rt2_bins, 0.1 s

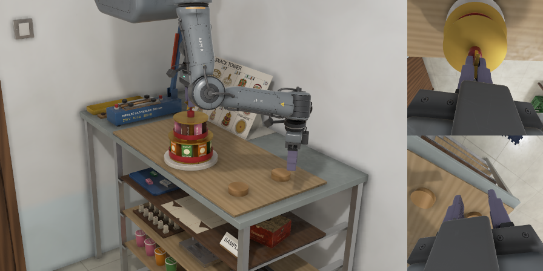R 333 -398 157, 0 0 -100, -74 -68 0, 45. L 249 79 246, 0 0 -100, -14 -99 0, 9. Base. Camera -851 -1588 935, 53 76 -38, 82 -57 1

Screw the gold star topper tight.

0 128 128 128 128 128 128 133 128 128 128 128 128 128 126 128 128 128
